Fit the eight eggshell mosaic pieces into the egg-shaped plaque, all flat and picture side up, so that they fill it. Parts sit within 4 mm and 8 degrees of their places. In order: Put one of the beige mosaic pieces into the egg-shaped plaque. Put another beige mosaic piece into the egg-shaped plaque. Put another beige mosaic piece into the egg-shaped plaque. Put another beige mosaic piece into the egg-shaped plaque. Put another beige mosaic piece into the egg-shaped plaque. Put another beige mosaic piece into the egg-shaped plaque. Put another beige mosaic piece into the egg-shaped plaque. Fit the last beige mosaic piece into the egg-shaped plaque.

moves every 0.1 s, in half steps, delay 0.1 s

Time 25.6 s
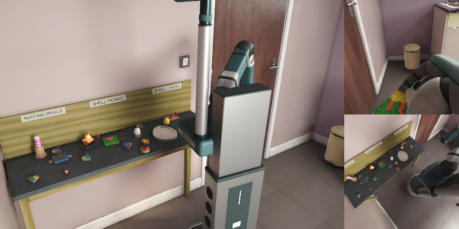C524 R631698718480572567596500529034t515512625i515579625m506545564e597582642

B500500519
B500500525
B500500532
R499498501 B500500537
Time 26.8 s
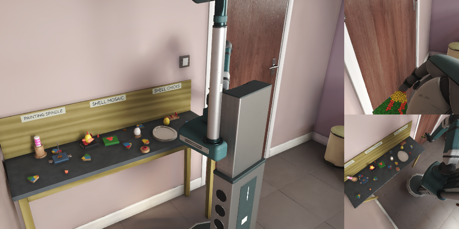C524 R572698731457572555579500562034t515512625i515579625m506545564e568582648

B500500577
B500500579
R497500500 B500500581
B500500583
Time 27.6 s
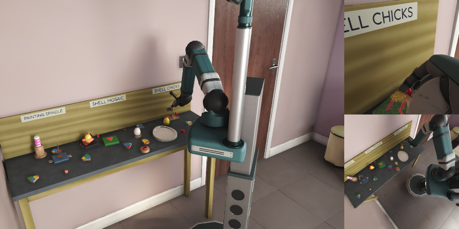C524 R494698714436572528541500591034t515512625i515579625m506545564e529582639

B500500585
B500500583
B500500581
B500500579
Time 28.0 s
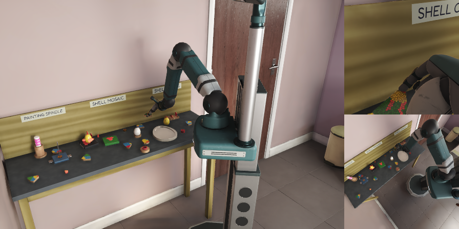C524 R459698691431572511516500599034t515512625i515579625m506545564e512582627

B500500577
R500500500 B500500574
B500500571
B500500567
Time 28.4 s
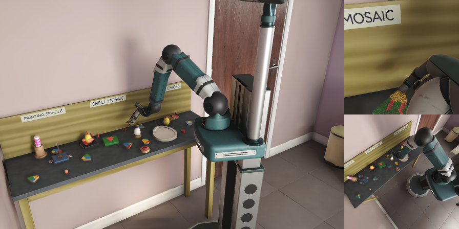C524 R433698663430572495493500600034t515512625i515579625m506545564e500582613

B500500562
B500500557
R501500501 B500500552
B500500547
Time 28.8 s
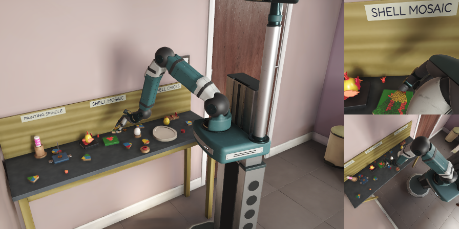C524 R417698635433572482474500597034t515512625i515579625m506545564e492582599

B500500542
B500500536
B500500530
B500500524
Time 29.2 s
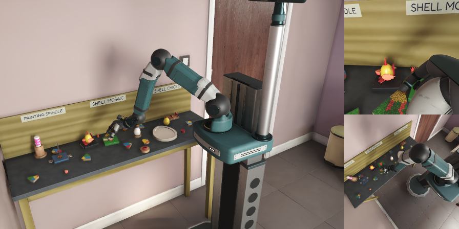C524 R410698616436572473462500592034t515512625i515579625m506545564e489582589

R500498500 B500500518
R500498503t499507499 B500500511
B500500505
B496500501
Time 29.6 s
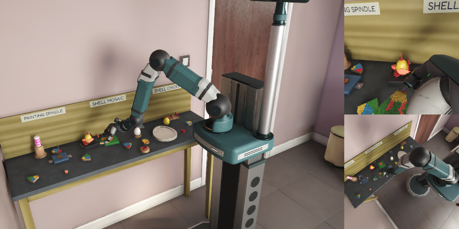C524 R407698607437572470457500590034t515513625i515579625m506545564e488582585

B488500500
B478500500
R504498502 B468500500
B459500500
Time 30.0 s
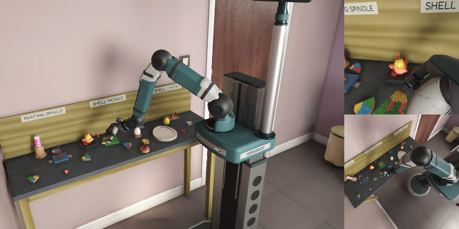C524 R411698609437572470456500590034t514513624i515579625m506545564e492582587

B450500500
B444500500
B439500500
B435500501
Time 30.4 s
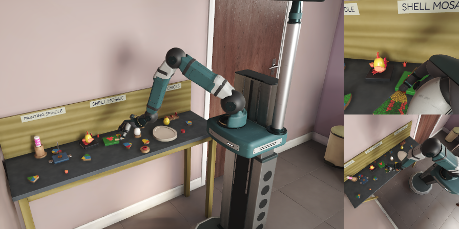C524 R429698620437572470456500590034t514513624i515579625m506545564e509582598

B433500501
B432500501
B433500501
Rt501507500 B435500501
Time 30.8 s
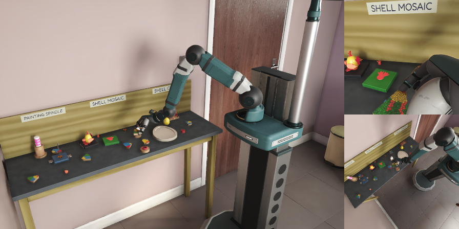C524 R453698635437572469456500590034t514513624i515579625m506545564e533582613

B439500500
B445500500
B451500500
B459500500
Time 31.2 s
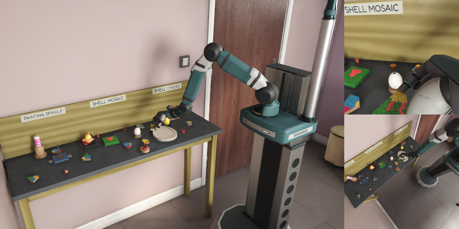C524 R476698649437572469456500590034t514512624i515579625m506545564e556582628

B468500500
B477500501
B487500501
hold
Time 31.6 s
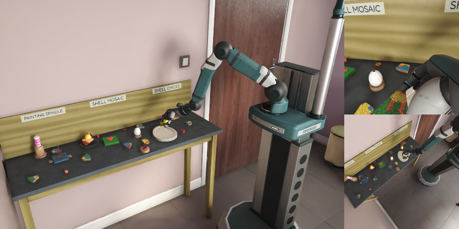C524 R488698657437572469456500590034t514512624i515579625m506545564e568582635

hold
hold
hold
hold
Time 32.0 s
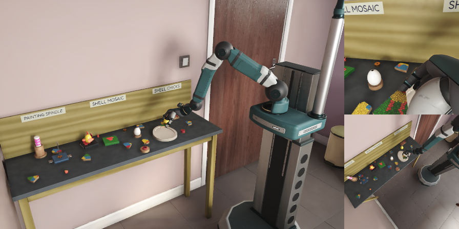C524 R489698657438572469456500590034t514512624i515579625m506545564e569582636

hold
hold
R505516509500502500500
R512534519501504499500
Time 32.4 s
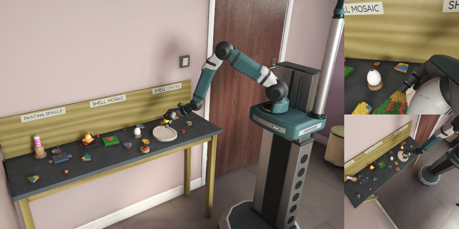C524 R489698657438572469456500590034t514512624i515579625m506545564e569582636

R516550526501504499500t502507499
R516556529501506499500
R515550524
R511542520501504499500
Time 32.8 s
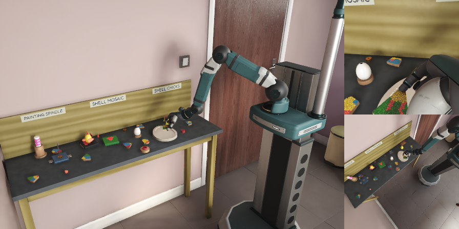C524 R492708662437572472459500591034t515513624i515579625m506545564e566589640

R507534513
R506530506
R503518503
hold
